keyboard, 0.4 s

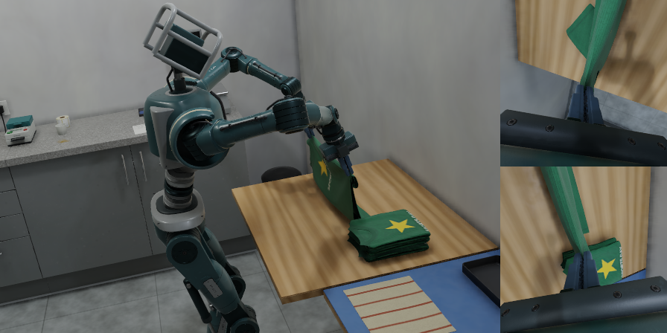R 236 766 1663, 30 95 6, 93 -30 21, 3. L 150 767 2041, 29 95 7, -93 30 -21, 3. Base. Camera 970, -4 39 92, 99 11 0

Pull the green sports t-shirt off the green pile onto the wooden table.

R> a34 f35 s6 l1 x3 L> a34 f35 s8 l1 x3
